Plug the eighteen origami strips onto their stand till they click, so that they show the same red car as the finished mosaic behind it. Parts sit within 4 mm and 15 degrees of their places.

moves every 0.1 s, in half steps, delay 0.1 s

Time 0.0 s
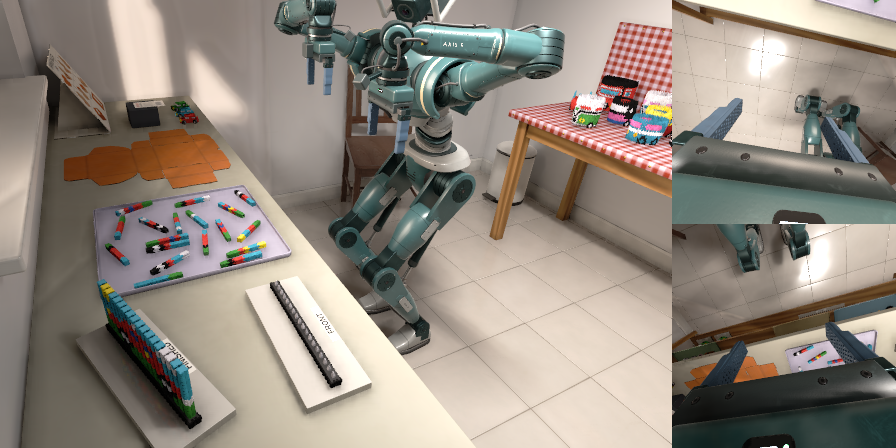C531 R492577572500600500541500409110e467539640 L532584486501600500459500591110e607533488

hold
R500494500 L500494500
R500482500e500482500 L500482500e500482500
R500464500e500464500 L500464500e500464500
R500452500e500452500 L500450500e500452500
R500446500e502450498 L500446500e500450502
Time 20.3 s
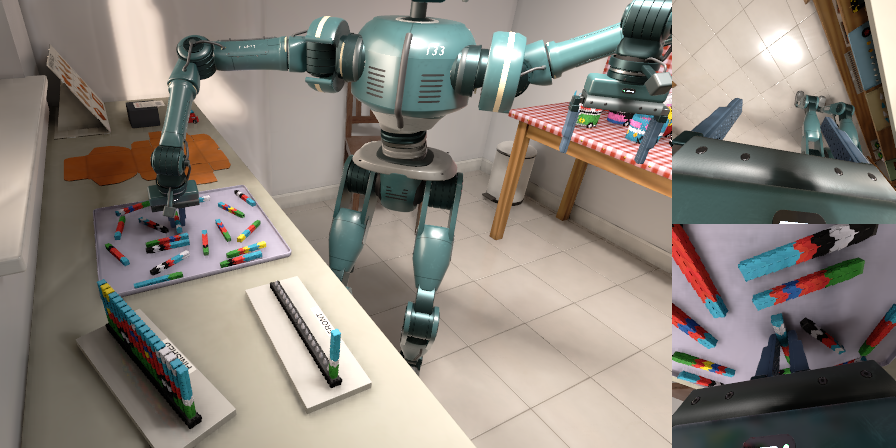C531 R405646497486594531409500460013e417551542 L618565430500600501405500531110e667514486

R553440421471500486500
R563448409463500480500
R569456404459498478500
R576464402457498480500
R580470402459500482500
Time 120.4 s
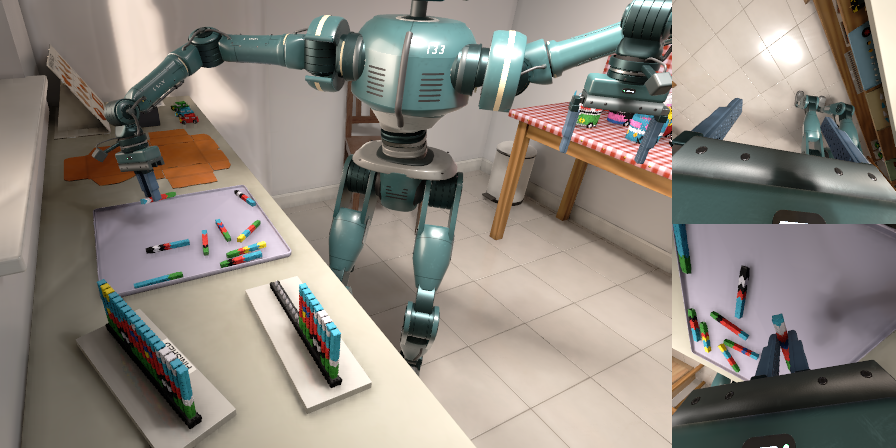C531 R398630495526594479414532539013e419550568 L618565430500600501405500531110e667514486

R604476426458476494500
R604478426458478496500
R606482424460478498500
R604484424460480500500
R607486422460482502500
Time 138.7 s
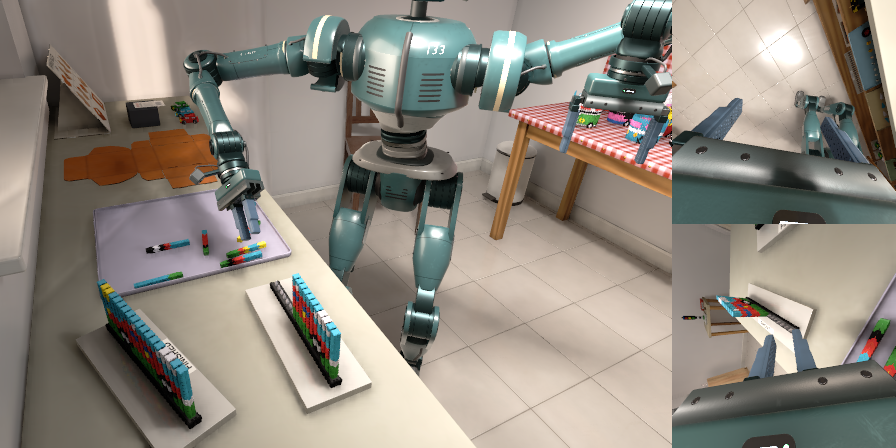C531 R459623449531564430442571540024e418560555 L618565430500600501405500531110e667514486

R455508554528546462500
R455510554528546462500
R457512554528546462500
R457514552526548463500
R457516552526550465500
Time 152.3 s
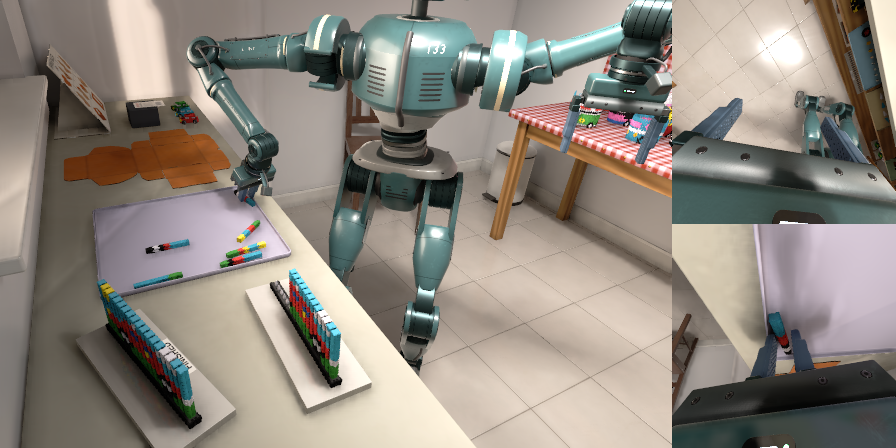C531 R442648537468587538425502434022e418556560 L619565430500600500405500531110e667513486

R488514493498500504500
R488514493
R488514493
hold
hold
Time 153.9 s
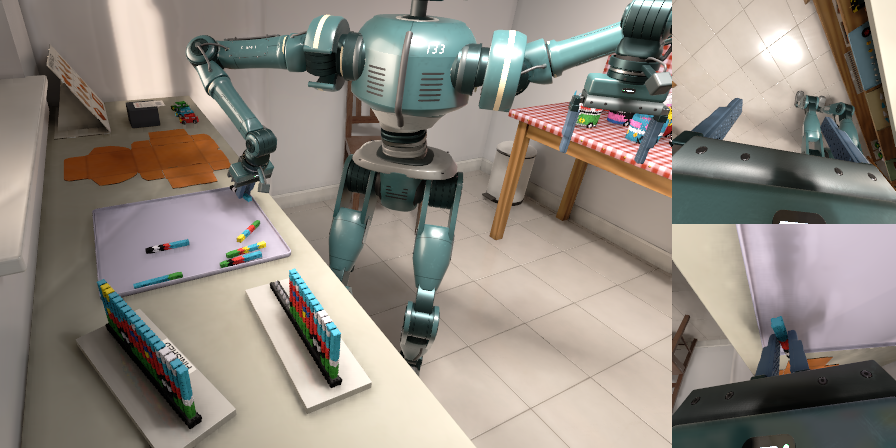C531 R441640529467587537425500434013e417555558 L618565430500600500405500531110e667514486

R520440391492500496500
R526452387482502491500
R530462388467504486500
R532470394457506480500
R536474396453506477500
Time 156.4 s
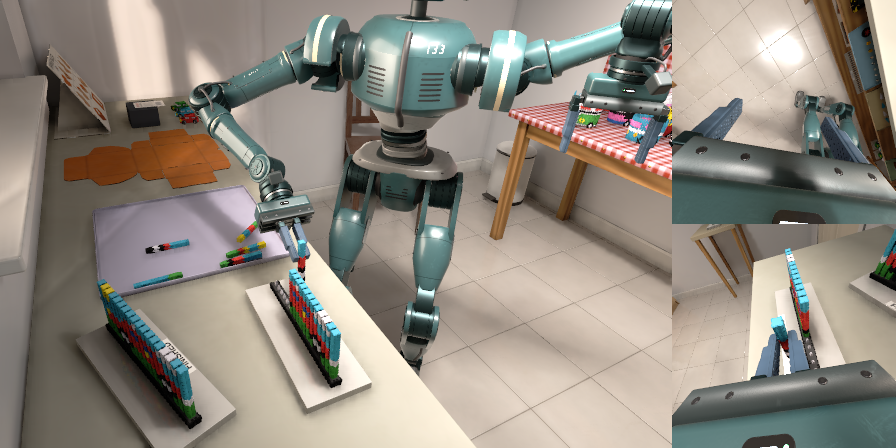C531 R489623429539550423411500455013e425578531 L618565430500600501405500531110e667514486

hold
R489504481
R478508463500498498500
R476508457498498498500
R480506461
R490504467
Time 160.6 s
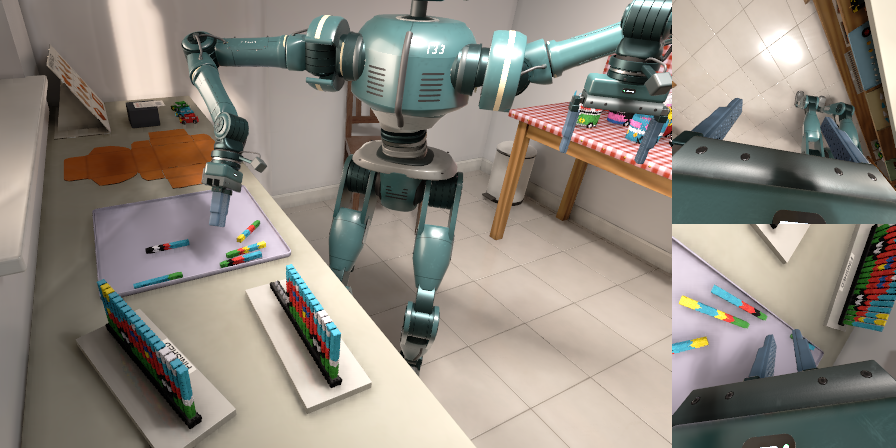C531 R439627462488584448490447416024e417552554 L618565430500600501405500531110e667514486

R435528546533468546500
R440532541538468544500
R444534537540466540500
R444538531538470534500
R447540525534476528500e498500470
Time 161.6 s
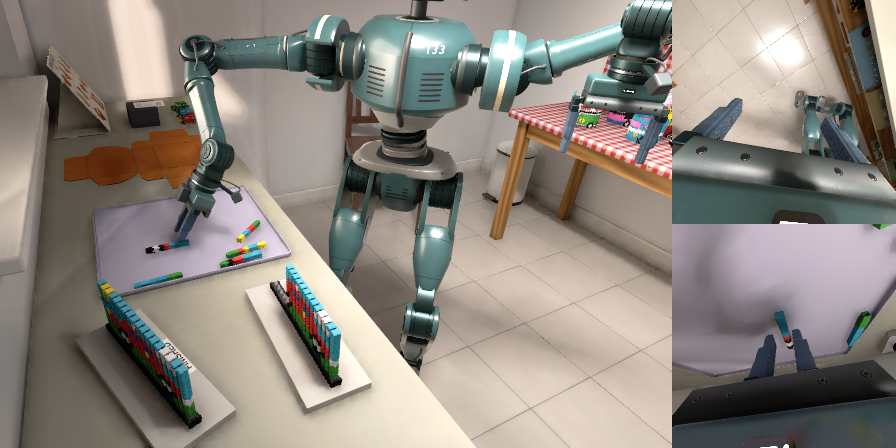C531 R412644477455586477545500411024e417553548 L618565430500600501405500531110e667514486

hold
hold
R494506496500498500500
R486514491
R484520491
R486520491
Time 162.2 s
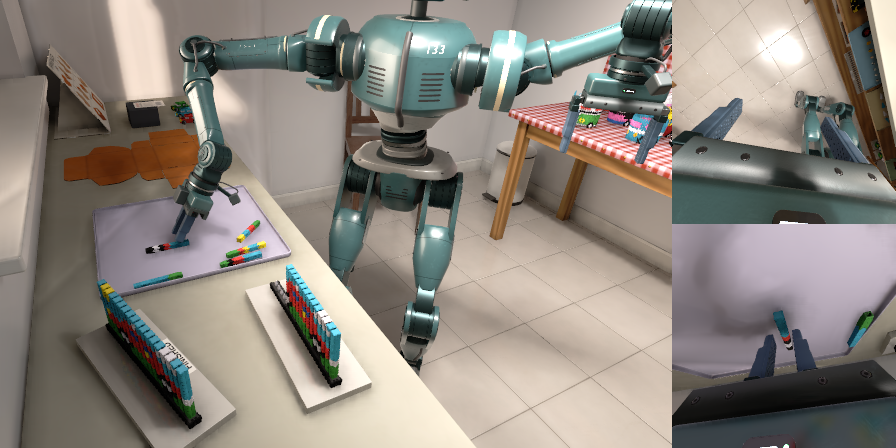C531 R410645476456587477546500411024e417554547 L618565430500600501405500531110e667514486

R488520495
R492516496
R494512498
R496506498
hold
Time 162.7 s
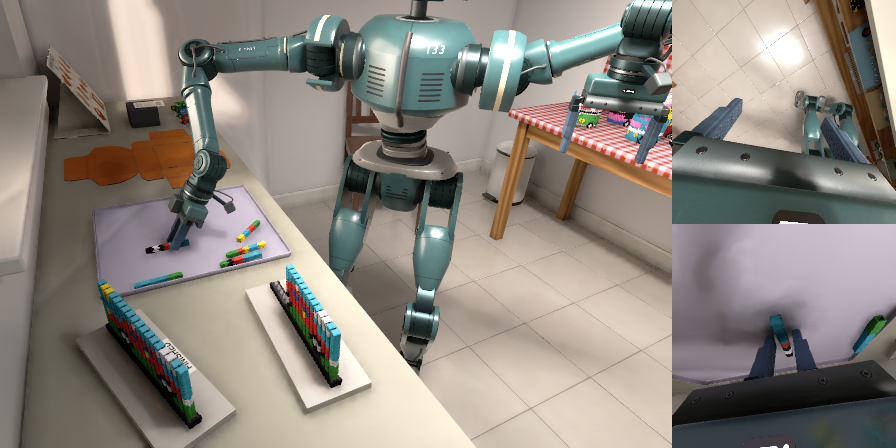C531 R408650475456587477546500411024e417555544 L618565430500600501405500531110e667514486

hold
hold
R500500500500500500485
hold
hold
hold
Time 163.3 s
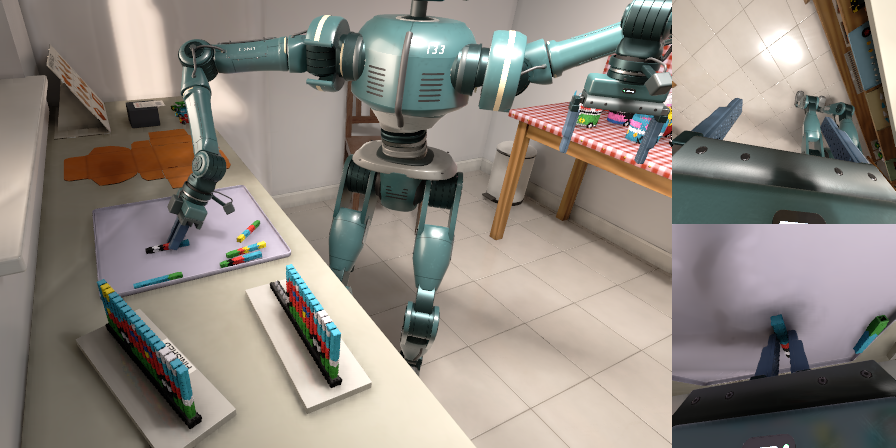C531 R408650474456587477546500411014e417555544 L618565430500600501405500531110e667514486

hold
R500500500500500500495
R502488500498500498500
R508468498
R516452493488508491500
R527448487475520479500
R535452486466528468500
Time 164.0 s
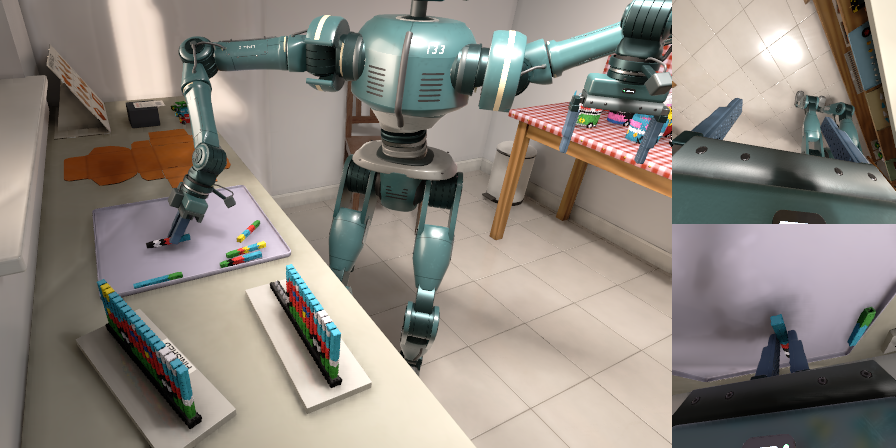C531 R410644474458587475545496411013e417554548 L618565430500600501405500531110e667514486

R541458484462532462500
R545464480460534458500
R549468479462534456500
R553470477467532454500
R557472477471532450500
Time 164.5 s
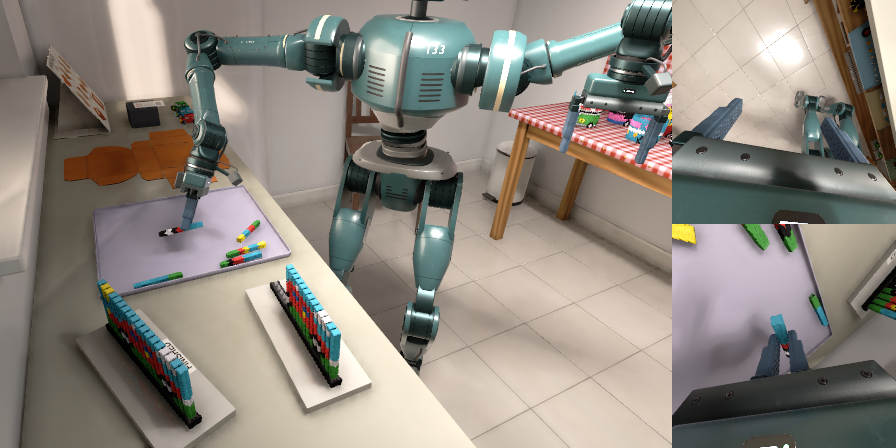C531 R422632469480586453505453412013e417552561 L618565430500600501405500531110e667514486

R559474475473530448500
R562476473475530449500
R566478472477528447500
R566480472481528445500
R568482472483526443500
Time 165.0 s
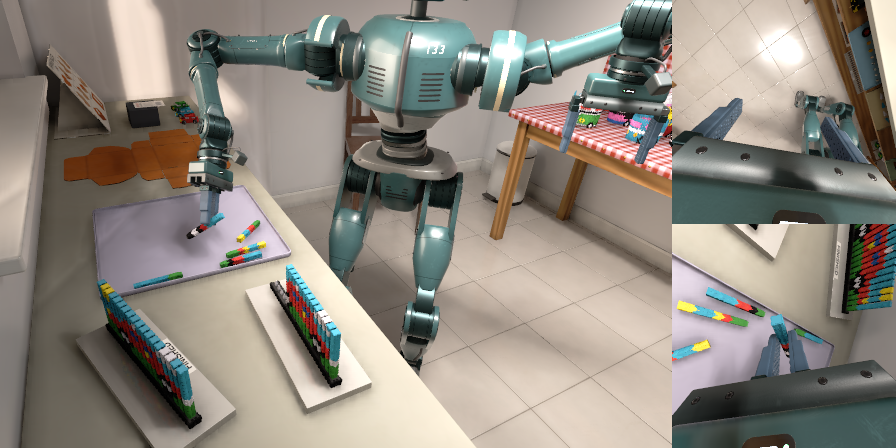C531 R438626462504577437457444429013e418552563 L618565430500600501405500531110e667514486

R568482470485524443500
R568484468489522441500
R566488468491520439500e496506470
R568490468493520440500
R570490466495516440500
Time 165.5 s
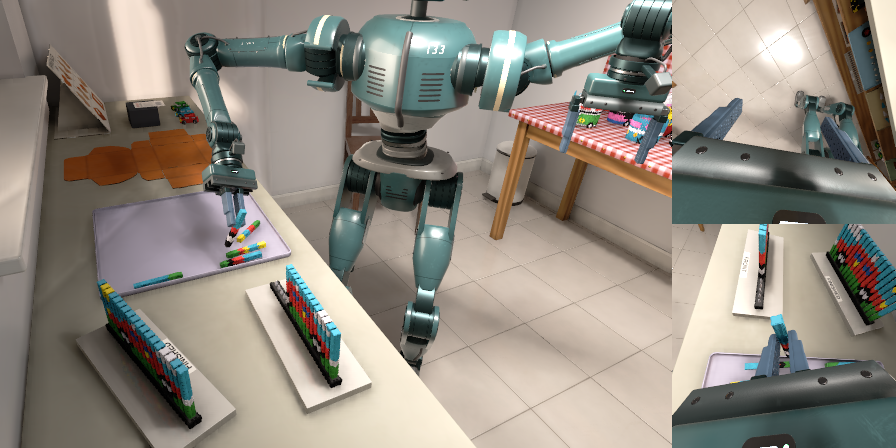C531 R456622454527562426420472447013e417554556 L618565430500600501405500531110e667514486

R578494462499512448500
R583498453500508468500
R585502449501504482500
R583506443
R573510440
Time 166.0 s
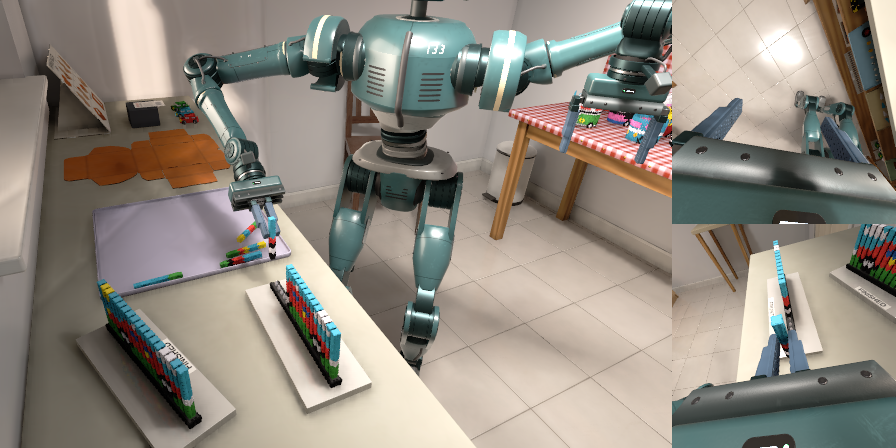C531 R477621442540550423411500454013e420570544 L618565430500600501405500531110e667514486

R555514449500502500500
R532512464
R513506481
R504502494
hold
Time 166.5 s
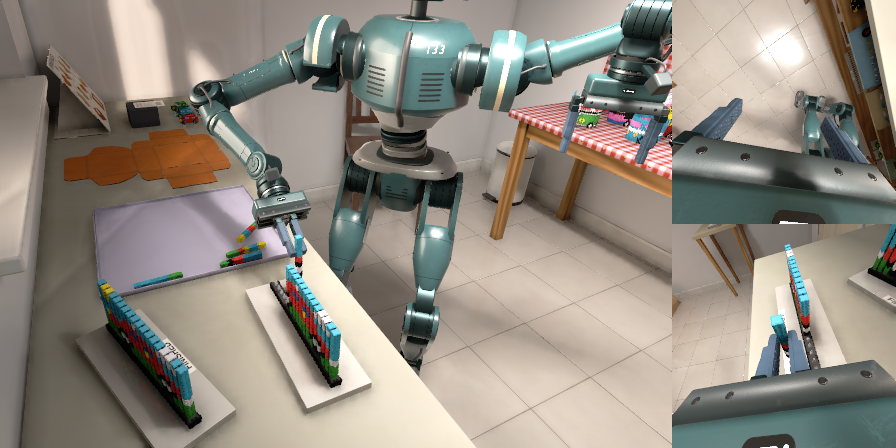C531 R488623433540550423411501454013e424578535 L618565430500600501405500531110e667514486

hold
hold
R487504481e499488482
R476508463498498500500e500482470
R475508455496498500500e502482466
R480506459
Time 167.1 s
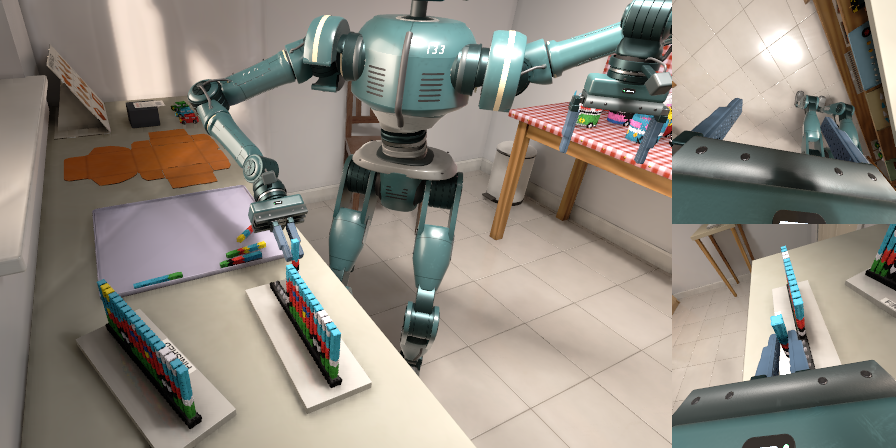C531 R485625428540549423411500454013e424575530 L618565430500600501405500531110e667513486

R490504467
R495504474
R499502482498500500500
R501502490
R502504496
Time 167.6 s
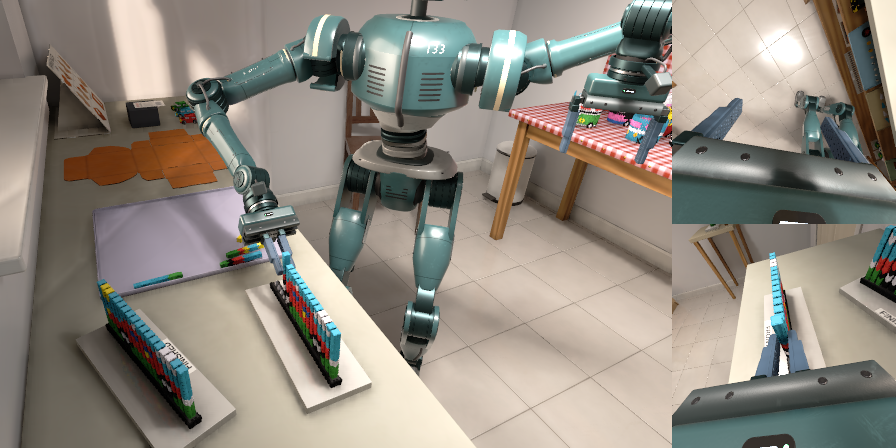C531 R483626421540548422411499454013e425575525 L618565430500600501405500531110e667513486

R500508498
R500512498
R500516500
R500518500
R500520500
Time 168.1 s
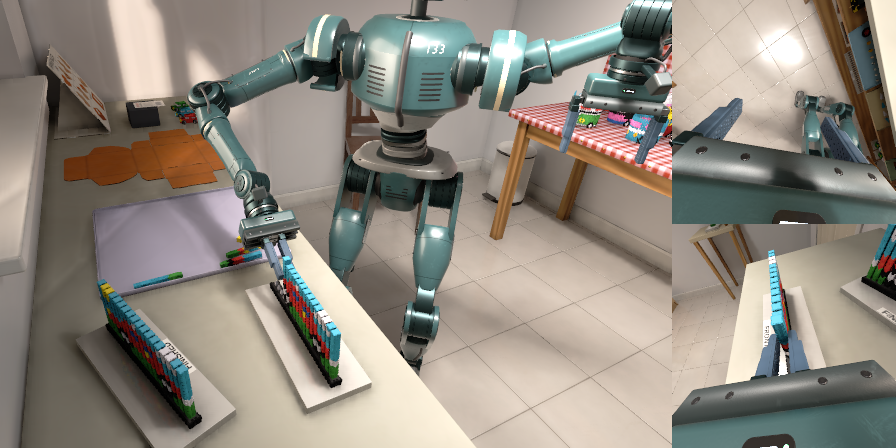C531 R483628420540548422411499454014e426576525 L618565430500600501405500531110e667513486

R500512500
hold
hold
R500500500500500500500
hold
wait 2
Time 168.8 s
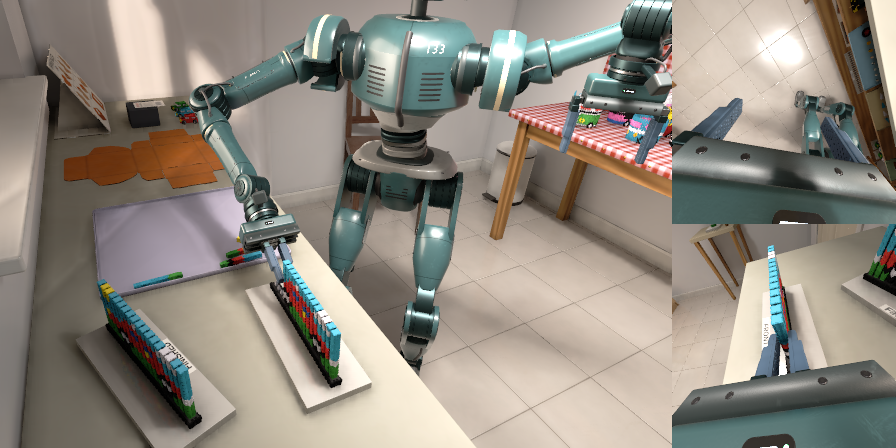C531 R483630420541547422411499453013e426577525 L618565430500600501405500531110e667513486

R500502498500500500511
R500504498
R500502500
hold
R500496500
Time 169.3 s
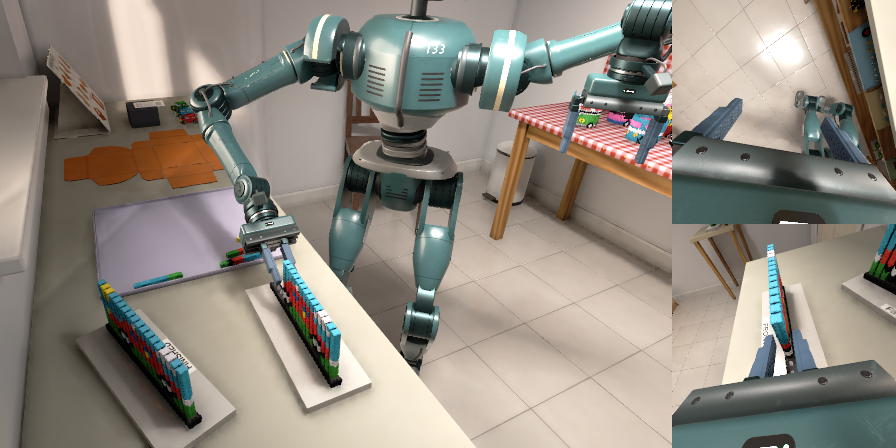C531 R483630420541547422412499453024e427578525 L618565430500600501405500531110e667513486

R498494504
R491486520
R482476539500498504500
R473470559499496520500
R470470568500492538500
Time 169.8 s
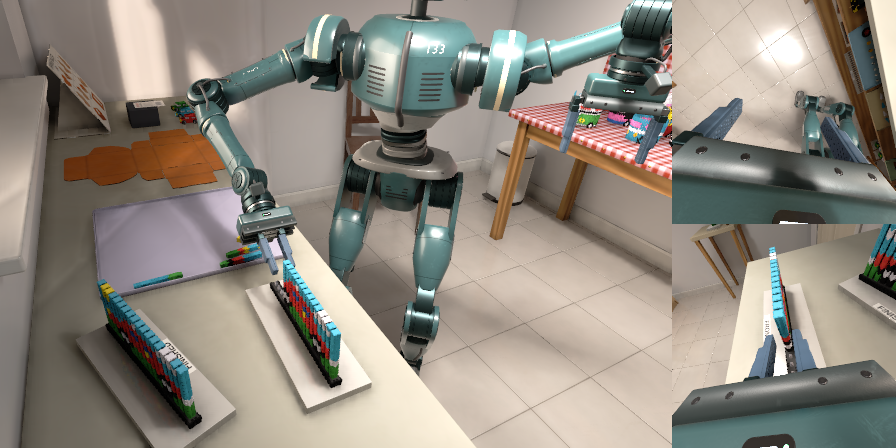C531 R480626428539549422412494452024e423574532 L618565430500600501405500531110e667513486

R474478569501486554500
R479486559502482564494
R483496555506480568500e489462509
R483502553510478569500
R483504553512474567500
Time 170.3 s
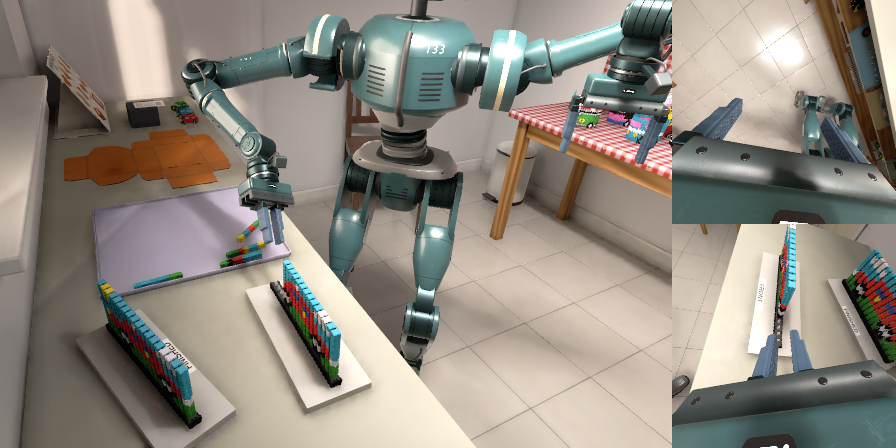C531 R474622444517568429437452439018e419564539 L618565430500600501405500531110e667513486

R483510551517472563500
R483514551519470561500
R485518549523468561500
R485520547527468560500
R483524545529466558500e506492462
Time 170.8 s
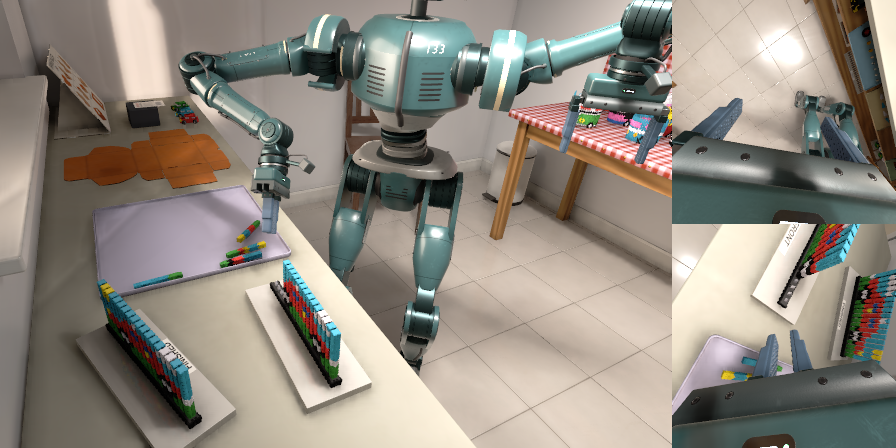C531 R469626457493582443488443419018e419561536 L618565430500600501405500531110e667513486

R484526541531464556500e508494456
R484528539535464554500e511494449
R484532533539464550500
R482534527539464546500
R483538523540468540500
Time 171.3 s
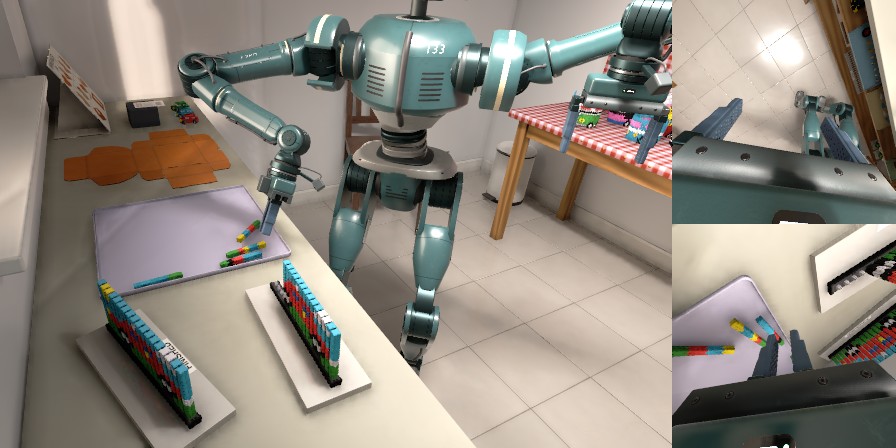C531 R465633465470587461534472410018e421560526 L618565430500600501405500531110e667513486

R481540519536472534500
R481542509523482519500
R482540503512492507500
R488524499
R496508500500500500500
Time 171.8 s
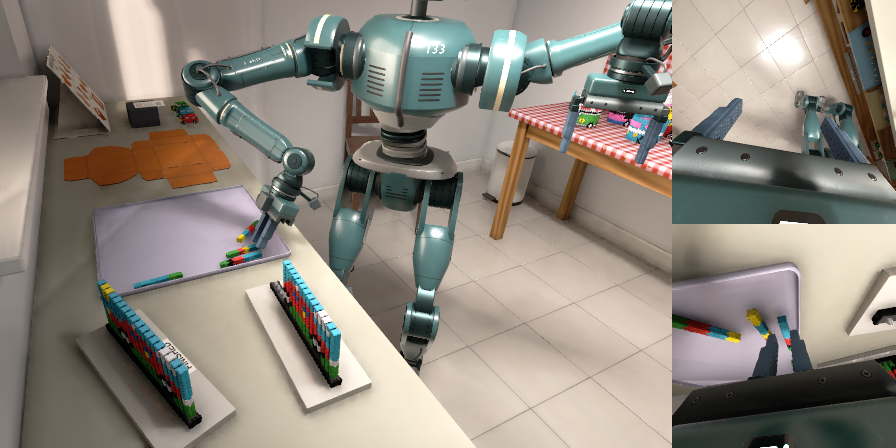C531 R460643468458587474552500415018e425562517 L618565430500600501405500531110e667513486

hold
hold
hold
R492516492
R485530485
R487528489
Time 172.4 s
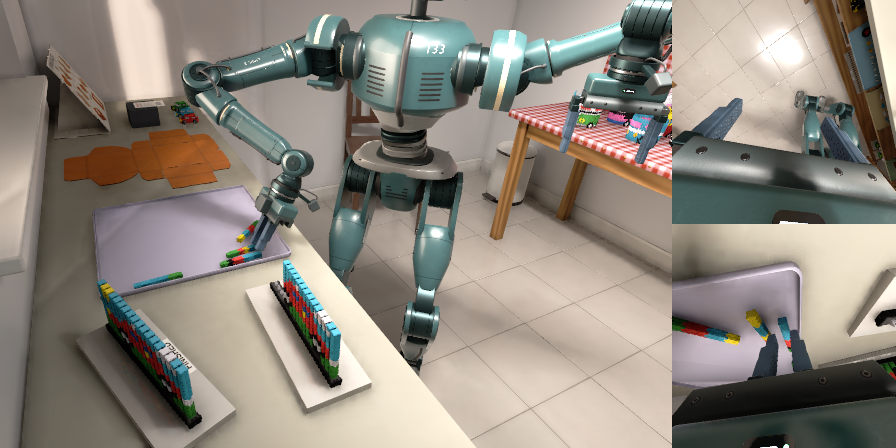C531 R460645468458587474552500415018e425563517 L618565430500600501405500531110e667513486

R490520493
R494510496
R496506498
hold
hold
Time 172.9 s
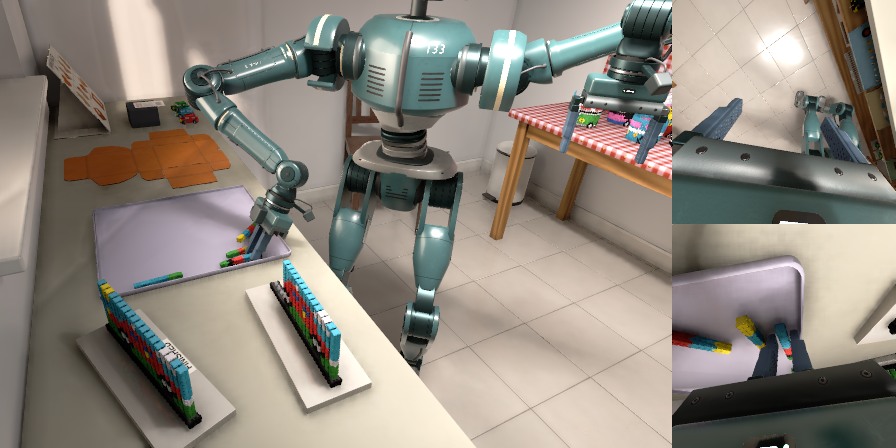C531 R457649466458587474553500415018e426565516 L618565430500600501405500531110e667513486

R500500500
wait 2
R500500500500500502491
hold
R500500500500500500500
hold
R502488498500500500495
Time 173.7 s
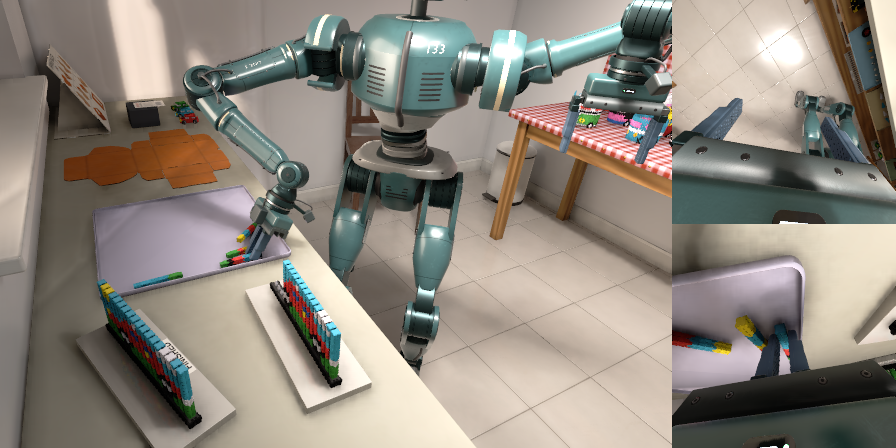C531 R457649466457586474552500415014e426565516 L618565430500600501405500531110e667513486

R504464498
R508442494492506494500
R513432491479518481500
R517434487468528468500
R519444483460534460500
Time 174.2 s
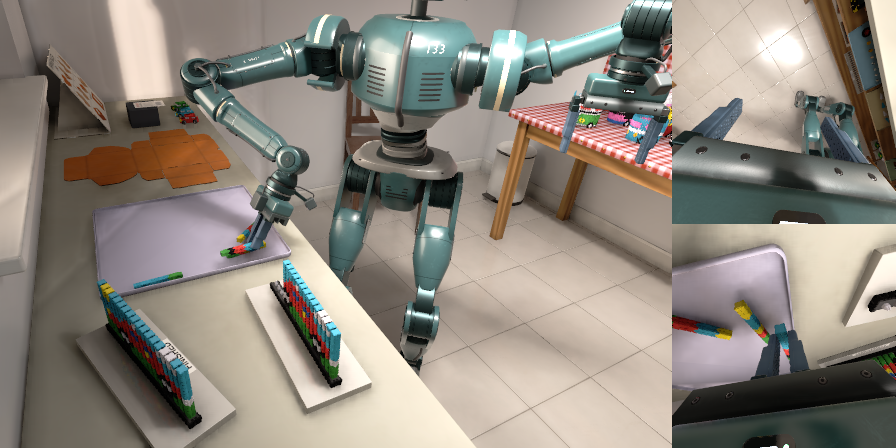C531 R459639465461587470547491412013e423561520 L618565430500600501405500531110e667513486

R521454481460536456500
R523460481463538454500e485494551
R525464479465536450500e489492545
R527466477469536448500
R527468475471536444500
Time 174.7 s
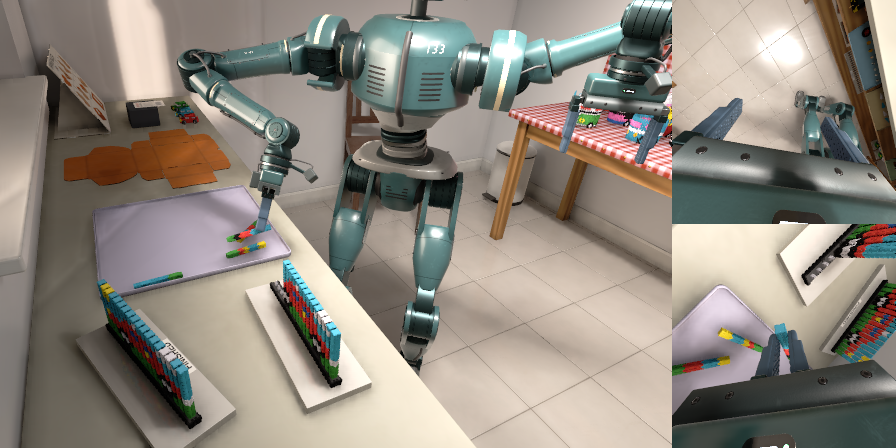C531 R465627460483585450505450413013e419558534 L618565430500600501405500531110e667513486

R528474473475534443500
R528478473477532441500
R530480472480530437500
R530484470483528437500
R530486468488528435500
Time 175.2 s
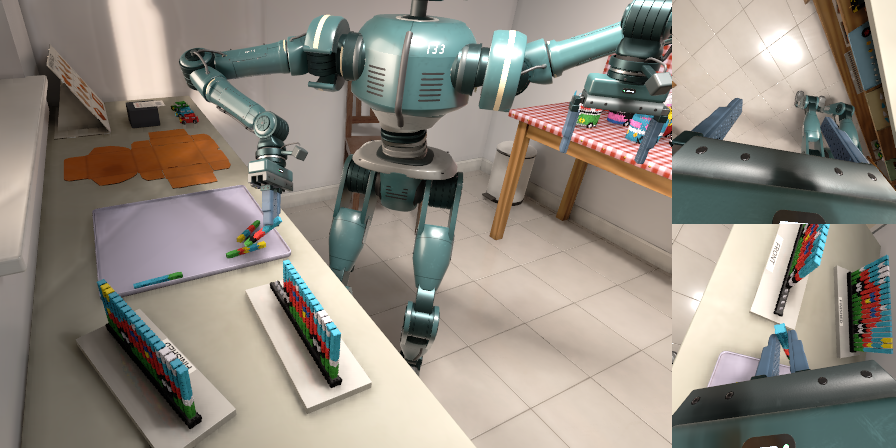C531 R473619452511573433446447434013e418561543 L618565430500600501405500531110e667514486

R530492468490526433500
R530496466492524433500
R530500464496520436500e507526490
R530504458499516442500
R531508456500510458500
